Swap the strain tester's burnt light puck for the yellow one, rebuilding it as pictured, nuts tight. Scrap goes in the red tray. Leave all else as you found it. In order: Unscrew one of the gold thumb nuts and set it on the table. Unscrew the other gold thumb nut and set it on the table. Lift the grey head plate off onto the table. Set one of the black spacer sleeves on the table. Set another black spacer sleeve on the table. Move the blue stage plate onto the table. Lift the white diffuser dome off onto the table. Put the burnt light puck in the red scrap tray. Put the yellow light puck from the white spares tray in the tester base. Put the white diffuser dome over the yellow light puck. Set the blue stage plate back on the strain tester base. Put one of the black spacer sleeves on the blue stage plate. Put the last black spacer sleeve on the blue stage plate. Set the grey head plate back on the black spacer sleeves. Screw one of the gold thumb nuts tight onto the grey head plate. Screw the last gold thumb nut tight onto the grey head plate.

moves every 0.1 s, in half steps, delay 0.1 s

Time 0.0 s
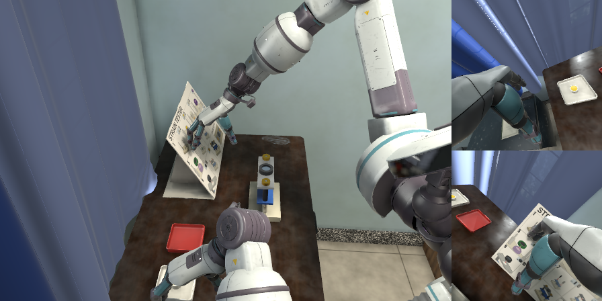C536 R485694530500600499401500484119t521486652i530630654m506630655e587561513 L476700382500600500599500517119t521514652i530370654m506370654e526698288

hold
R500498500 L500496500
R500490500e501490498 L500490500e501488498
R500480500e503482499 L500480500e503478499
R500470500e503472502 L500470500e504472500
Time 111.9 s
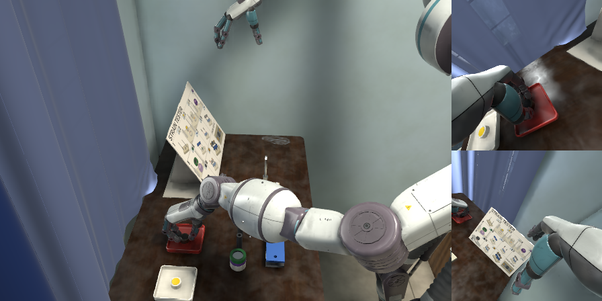C536 R510626590500600500401500484119t521486652i530630654m506630655e614496574 L462737461499600500600501492023t521464653i533420654m509421654e571652383

hold
hold
L499500498t501490498i500504499m500505498
Lt500497500i500501500m500502500
Lt500501500i500499500m500499500
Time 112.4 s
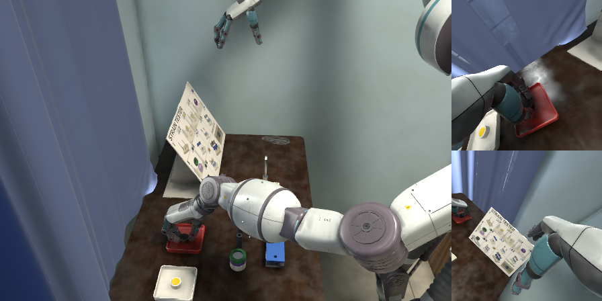C536 R510626590500600500401500484119t521486652i530630654m506630655e614495574 L461737460499600500600501492023t521464653i534420654m509421654e571652383

hold
Li500499500m500499500
Lt500501500i500499500m500499500
Lt500503500i500497500m500497500
Lt500507500i500493500m500493500
Lt500506500i500494500
Lt500503500i500497500
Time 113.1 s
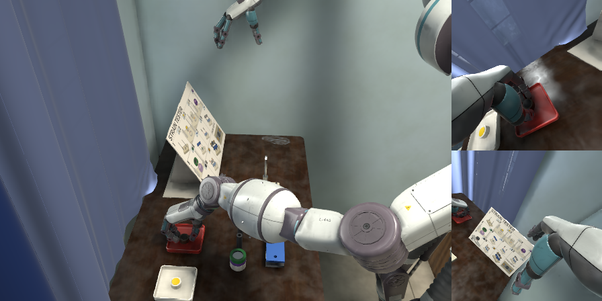C536 R510626590500600500401500484119t521486652i530630654m506630655e614495574 L461737460499600500600501492032t521468653i534416654m509416654e571652383

hold
hold
L500486500
L499468498t500501500i500499500m500499500
L499450490
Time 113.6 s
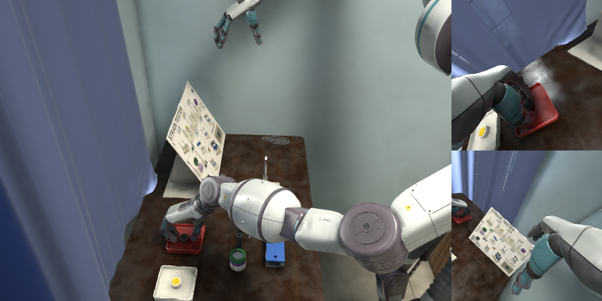C536 R510626590500600500401500484119t521486652i530630654m506630655e614495574 L461736460499600500600501492039t521472653i534412654m509412654e571652382

L500448475
L497466447e501480448
L494488419e509484438
L492500405e516490434
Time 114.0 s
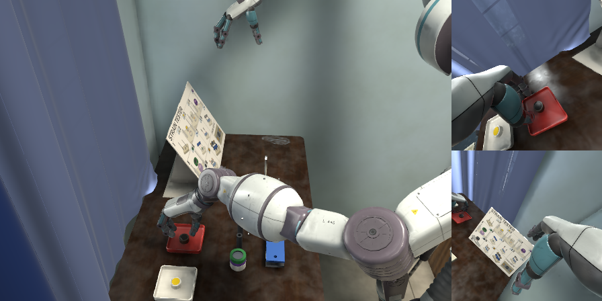C536 R510626591500600500401500484119t521486652i530630654m506630655e614495574 L461726455498600500600502492041t521472653i534411654m509411654e571648374

L489500402e519492437
L491502403e518492442
L492502407500500500500e519490446
L493502417e517490452
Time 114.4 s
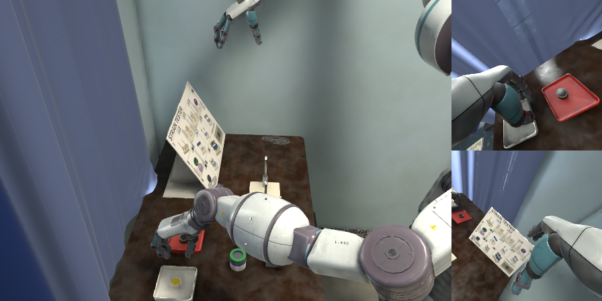C536 R510626590500600500401500484119t521486652i530630654m506630655e614495574 L459726434498600500600502492041t521472653i534411654m509411654e575646361

L492502430
L495504450
L497502466
L498500484
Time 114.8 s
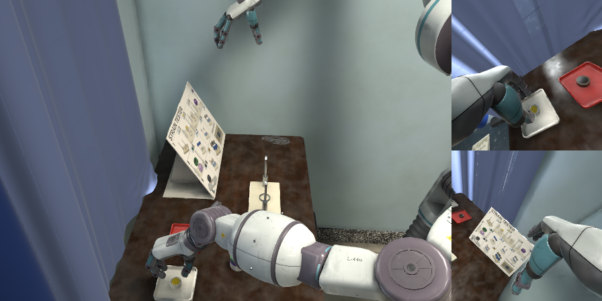C536 R510626590500600500401500484119t521486652i530630654m506630655e614496574 L458727418498600500600502491041t521472653i534411654m509411654e578645353

hold
hold
L500500500
hold
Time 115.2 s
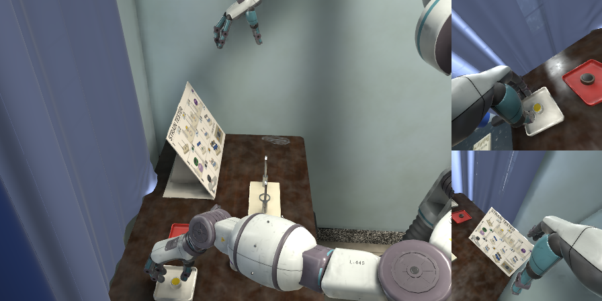C536 R510626590500600500401500484119t521486652i530630654m506630655e614495574 L458727416498600500600502492041t521472653i534411654m509411654e578644352

hold
L502510506
L505522511
L506536515
L504540514t500498500m500502500
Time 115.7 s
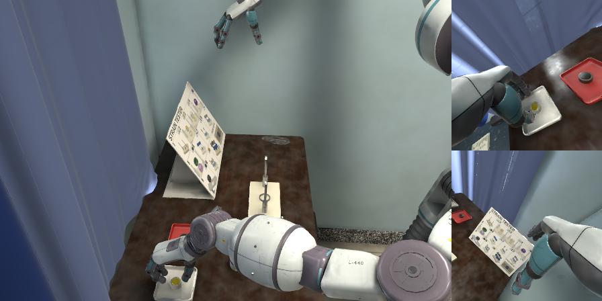C536 R510626590500600500401500484119t521486652i530630654m506630655e614495574 L459730418499600500600501491041t521472653i534411654m509411654e579646353

L502536508t500494500i500504500m500505500
L501528502
L500514500t500495500m500505500
L500506500t500496500i500504500m500505500
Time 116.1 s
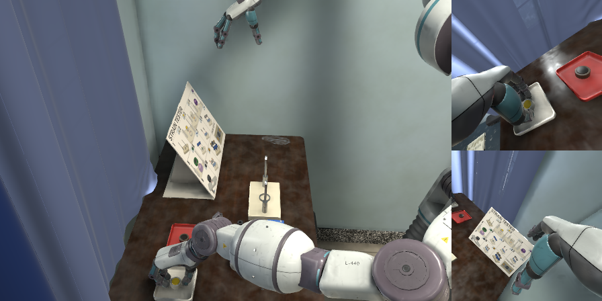C536 R510626590500600500401500484119t521486652i530630654m506630655e614495574 L459737419499600500600501491031t521467653i534415654m509416654e579649356

Lt500496500m500505500e498494499
Lt500496500i500504500m500505500
Lt500501500i500504500m500499500
Lm500499500
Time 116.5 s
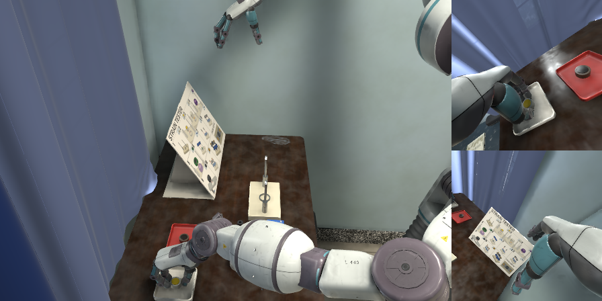C536 R510626590500600500401500484119t521486652i530630654m506630655e614495574 L459737419498600500600502492025t521465654i534419654m509420655e579649357

Lt500496499i500499500m500503499
Lt501490498i499500500m499505499
L500498500t501492498
L501484502t500492498i500502499
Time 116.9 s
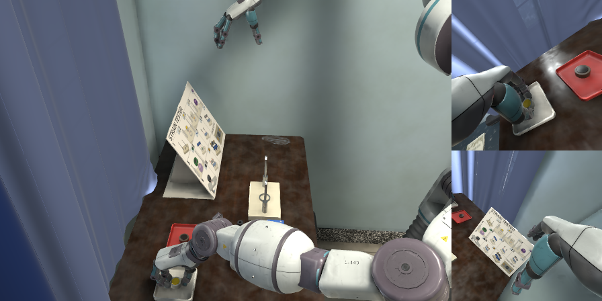C536 R510626590500600500401500484119t521486652i530630654m506630655e614495574 L459737419498600500600502492024t522464653i533418655m509420655e579649357

L503466505t500492498i500504499m500505498
L517450518
L532446535t500492498
L547450552t500491498m500506498e504490483
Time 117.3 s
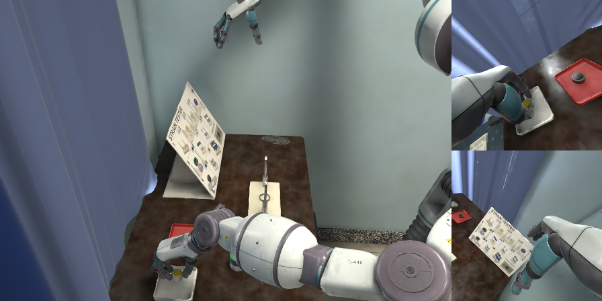C536 R510626590500600500401500484119t521486652i530630654m506630655e614495574 L461729422498600500600502492024t522463653i534419654m509420655e579647354

L556452566t500490498i499504499e501494489
L562454573t500489498i499505499m500507498e501498496
L564454572t500488497
L562452573
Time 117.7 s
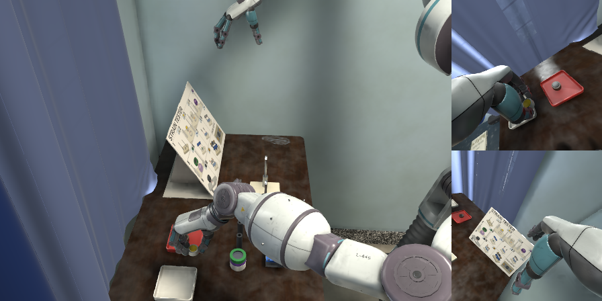C536 R510626590500600500401500484119t521486652i530630654m506630655e614495574 L473719436498600500600502492023t522463653i533419654m509420655e580646351

L562454573
L562454573e489498515
L563454575e485494520
L563452575e484496527
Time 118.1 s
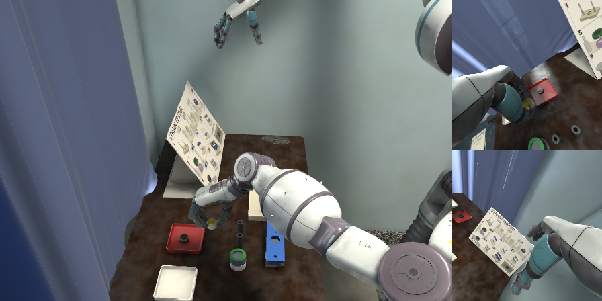C536 R510626590500600500401500484119t521486652i530630654m506630655e614495574 L487708452497600500600503492023t522463653i533419655m509420655e579647353

L563452575e483498531
L563454575e482500536
L565458574e482502542
L565464576e481504548
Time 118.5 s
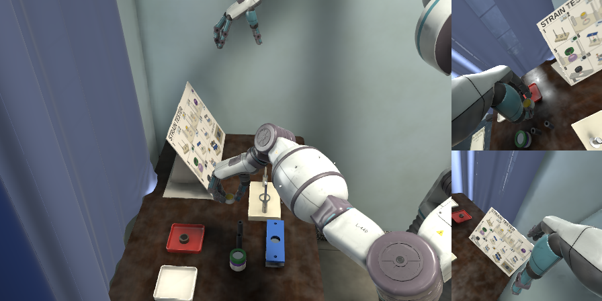C536 R510626590500600500401500484119t521486652i530630654m506630655e614495574 L500698468498600501600502492023t522463653i533419655m509420655e576647358

L566470578e483506554
L568480579e484510560
L569486581e485512564
L569492581e489516569
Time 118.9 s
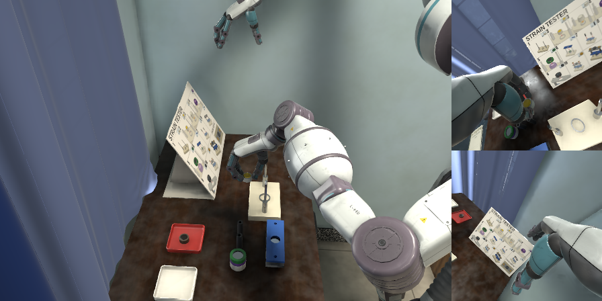C536 R510626590500600500401500484119t521486652i530630654m506630655e614495574 L514692485498600501600502492023t522463653i533419655m509420655e573648369

L566496580t499489497e493516570
L557514568e500520562
L546538550e508526546
L525560526e514530523
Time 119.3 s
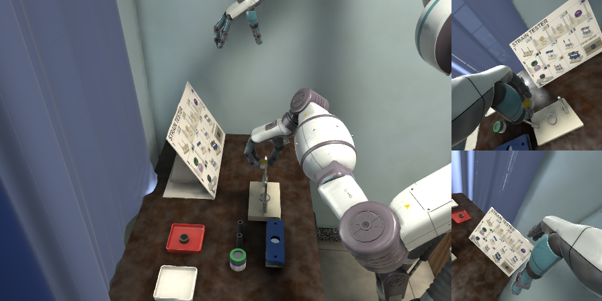C536 R510626591500600500401500484119t521486652i530630654m506630655e614495574 L527694501498600500600502492023t521463653i533419655m509420655e571652383

L506572509e518528508
L498578501e521528501
L499580498e522528498
L500578500e522528498
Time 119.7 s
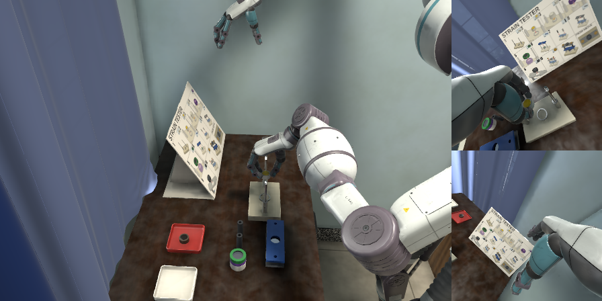C536 R510626590500600500401500484119t521486652i530630654m506630655e614495574 L529709503498600500600502492023t521463653i533419655m509420655e575658386

L500572500e519526501
L500556500e515520502
L500538500e511514501
L499518498e506506500
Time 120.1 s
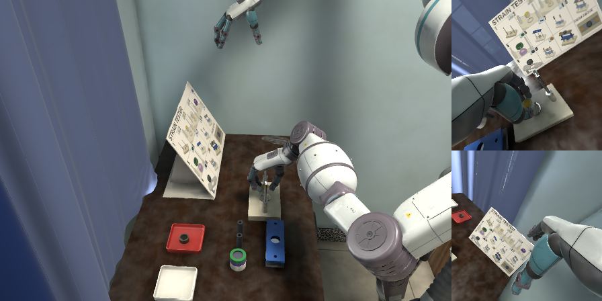C536 R510626590500600500401500484119t521486652i530630654m506630655e614495574 L529724503498600500600502492023t521463653i533419655m509420655e579663387

hold
hold
hold
hold
hold
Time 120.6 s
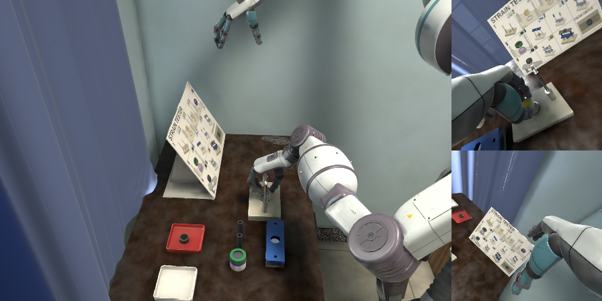C536 R510626590500600500401500484119t521486652i530630654m506630655e614495574 L529725503498600500600502492023t521463653i533419655m509420655e580664387

hold
L500502500
L500506500
L502510501
L502510501500498500500
L500510500
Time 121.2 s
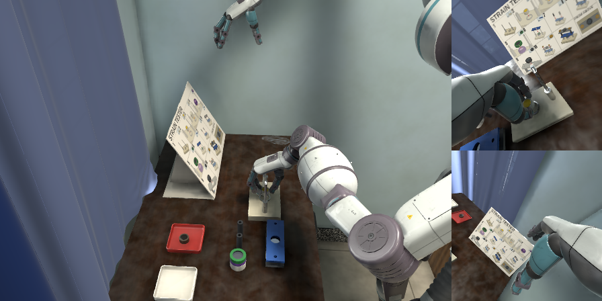C536 R510626590500600500401500484119t521486652i530630654m506630655e614495574 L529726503498600500600502492023t521463653i533419655m509420655e580665387

L500510500
L500512500
L500512500
L500510500
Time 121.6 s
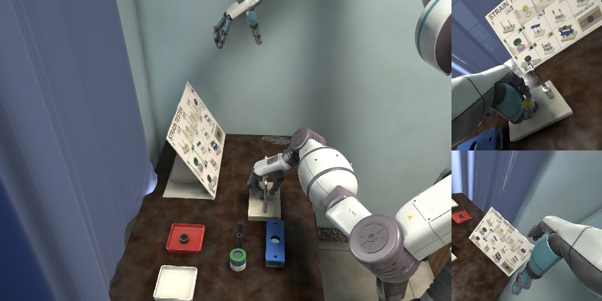C536 R510626590500600500401500484119t521486652i530630654m506630655e614495574 L529729503498600500600502492023t521463653i533419655m509420655e581666388

L502510501
L502510501
L500510500
L499510498
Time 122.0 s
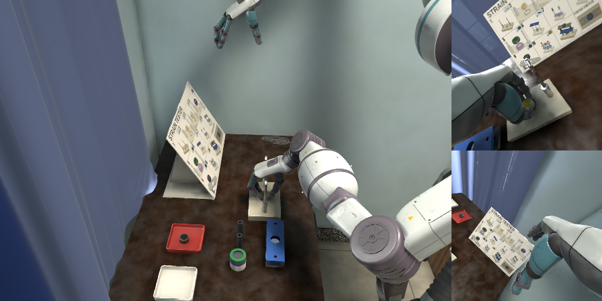C536 R510626590500600500401500484119t521486652i530630654m506630655e614495574 L530731504498600500600502492023t521463653i533419655m509420655e582667388

L500510500
L500510500
L500500500
hold
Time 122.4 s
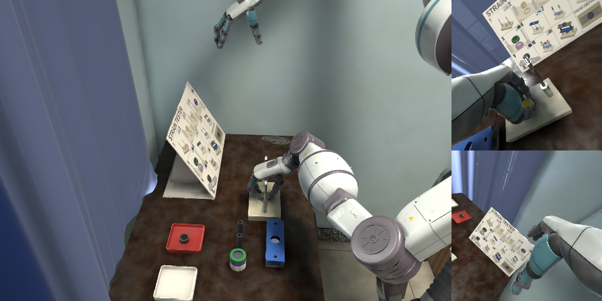C536 R510626590500600500401500484119t521486652i530630654m506630655e614495574 L529732504498600500600502492023t521463653i533419654m509421654e582667388

hold
hold
hold
hold
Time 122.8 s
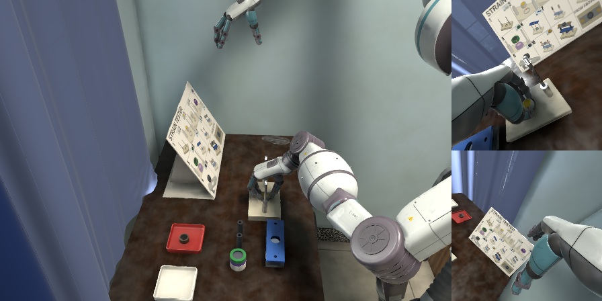C536 R510626590500600500401500484119t521486652i530630654m506630655e614495574 L529732504498600500600502492023t521463653i533419654m509420655e582667388

L502500499t500490498
L502498499t500496499i500502499m500503499
Lt500501500i500499500m500501500
Lm500499500
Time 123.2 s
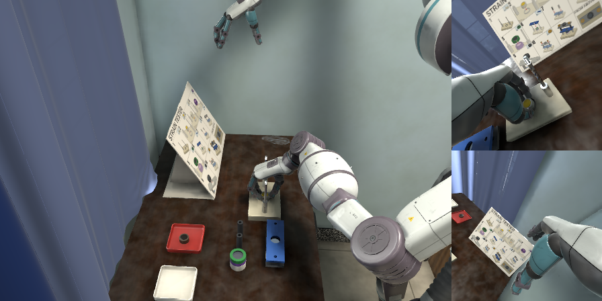C536 R510626590500600500401500484119t521486652i530630654m506630655e614495574 L530732503498600500600502492023t521463653i533419654m509420655e582667388

Lt500501500i500499500
L500498500i500499500m500499500
L500484500t500502500i500498500m500498500
L500466500t500506500i500494500m500494499
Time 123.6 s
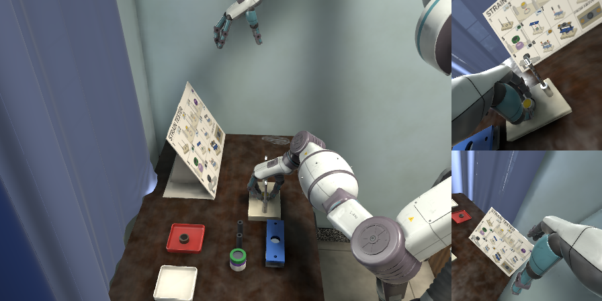C536 R510626590500600500401500484119t521486652i530630654m506630655e614495574 L530731503498600500600502492027t521465653i534417655m509419655e582667388

L500444500t500506500m500493499
L500430500i500497500m500496500e478474495
L500420500e474468496
L500416500e475468500
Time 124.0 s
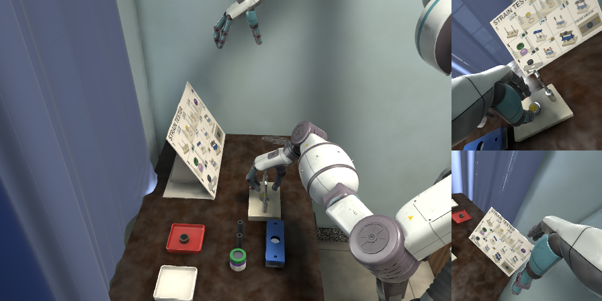C536 R510626590500600500401500484119t521486652i530630654m506630655e614495574 L530720503498600501600502492038t521471653i534412655m509412654e579664387

L501414502e476470502
L500414500t500501500m500499500e476468502
L496418491t501505500i500496500m500496500e478468495
L490426476t501508500i500493500m500492500e481468484
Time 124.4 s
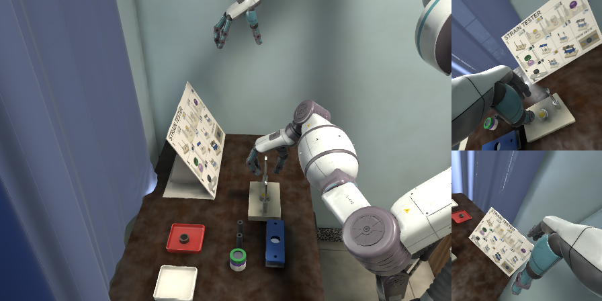C536 R510626590500600500401500484119t521486652i530630654m506630655e614495574 L530702503498600501600502492039t521471653i534412655m509412655e574658386

L480458447t500509500i500491500m500491500e492476454
L467488420
L461508405
L461516405e521490414
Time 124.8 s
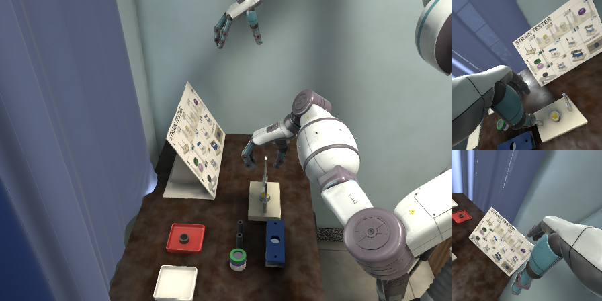C536 R510626591500600500401500484119t521486652i530630654m506630655e614496574 L526692493498600500600502493056t521480653i534404655m509403655e573652377

L463524406e524490417
L464530410e529492422
L465542414e533498429
L466548416e535500435
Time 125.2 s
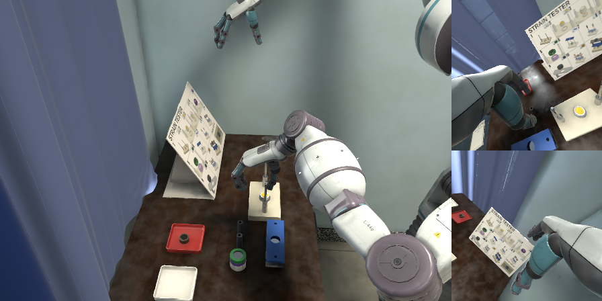C536 R510626590500600500401500484119t521486652i530630654m506630655e614495574 L518697472498600500600502492058t521481653i534403655m509402655e579651359

L468556417e536504441
L467556420500502500500e535502445
L467556422e533500450
L470556423e532500455
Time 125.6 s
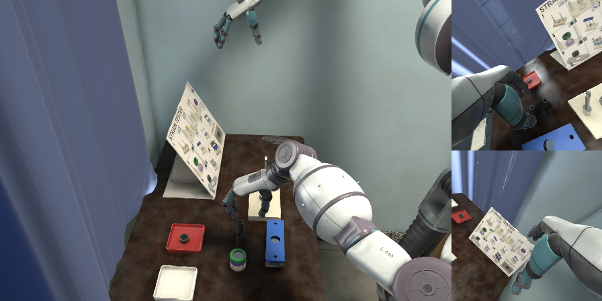C536 R510626590500600500401500484119t521486652i530630654m506630655e614495574 L511708454499600500600501492058t521481653i534403655m509402655e586651346

L474552430e530502463
L476542440e525502471
L482532455e517500479
L488522470
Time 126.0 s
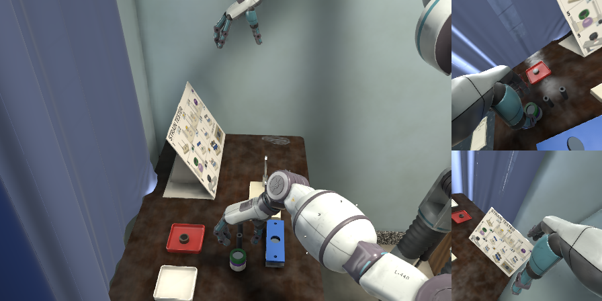C536 R510626590500600500401500484119t521486652i530630654m506630655e614495574 L505719439499600500600501491058t521481653i534403655m509402655e592651338

L493510487
hold
hold
L502500499
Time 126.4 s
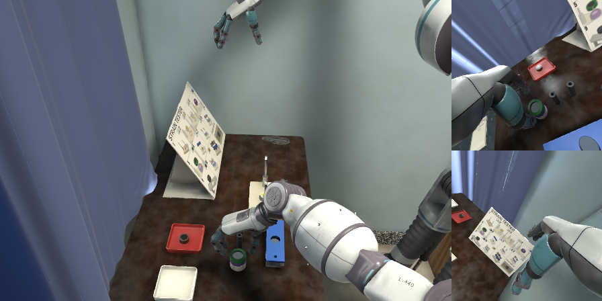C536 R510626590500600500401500484119t521486652i530630654m506630655e614495574 L503722435499600500600501491058t521481653i534403655m509402655e594651337

hold
hold
hold
L502516506
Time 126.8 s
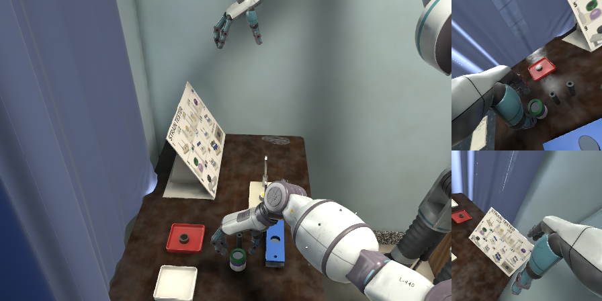C536 R510626590500600500401500484119t521486652i530630654m506630655e614495574 L504722435499600500600501491058t521481653i534403655m509402655e594651336

L501536512
L503556510
L501564504t500496500i500502500m500503500e508524516
L500558500t500493500i500505500m500506500e507520513
